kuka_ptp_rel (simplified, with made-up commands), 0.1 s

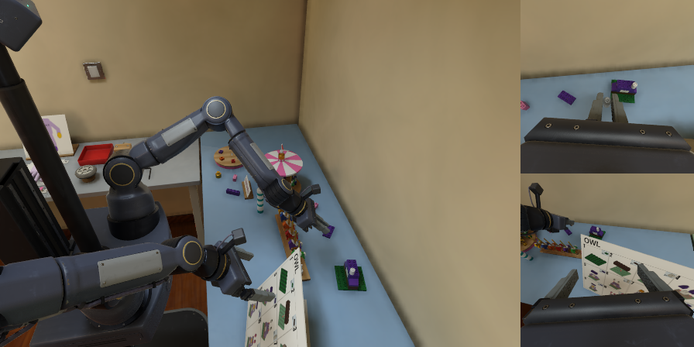R joints 102 19 109 138 94 -23 53, 413 -217 338, 68 18 -71, 25 -97 0, 110. L joints 6 65 30 84 60 -35 86, 680 35 183, 71 -14 -69, -20 -98 0, 14. Torso joints 576. Base. Camera 348 -665 987, 13 78 -61, 99 -17 -1

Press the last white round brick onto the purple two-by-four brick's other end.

L: PTP_REL {A1 -2.07, A2 3.46, A3 -0.39, A4 -6.43, A5 3.60, A6 0.72, A7 -4.34}
L: GRIP(0.5)
